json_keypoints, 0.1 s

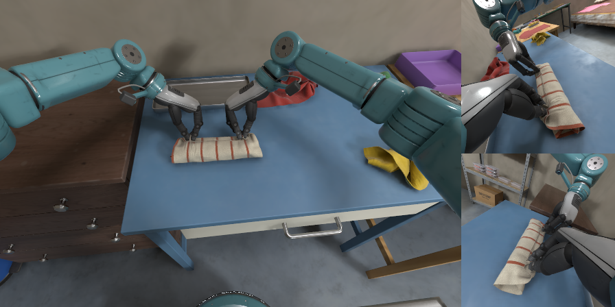R 553 -71 825, -33 2 -94, 17 98 -4, 0, tips 15 38 125, 24 49 125, 4 47 125. L 564 63 819, -33 -2 -94, -17 98 4, 0, tips 14 -41 125, 21 -54 125, 4 -50 126. Base. Head -6 54. Camera 180 -7 1259, 58 -6 -81, -10 -99 0
{"right": {"points": [592.4, -73.4, 938.4, 551.3, -81.3, 825.5, 554.7, -61.6, 824.7], "thumb": [15.1, 38.4, 125.2], "index": [23.8, 49.4, 125.4], "middle": [3.5, 46.8, 125.3]}, "left": {"points": [603.1, 65.7, 932.1, 562.2, 72.9, 819.1, 565.6, 53.2, 818.4], "thumb": [14.5, -41.2, 125.0], "index": [20.9, -53.9, 125.4], "middle": [4.0, -50.0, 125.8]}, "base": [0.0, 0.0, 0.000], "head": [-0.100, 0.948]}

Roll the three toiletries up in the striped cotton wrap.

{"right": {"points": [593.4, -74.4, 938.4, 552.2, -82.3, 825.6, 555.6, -62.6, 824.7], "thumb": [16.1, 52.4, 120.1], "index": [20.3, 41.9, 122.0], "middle": [4.5, 45.2, 123.2]}, "left": {"points": [603.3, 66.8, 932.1, 562.3, 74.1, 819.1, 565.7, 54.3, 818.3], "thumb": [16.6, -53.7, 119.9], "index": [20.5, -47.9, 122.8], "middle": [4.3, -47.0, 123.2]}}
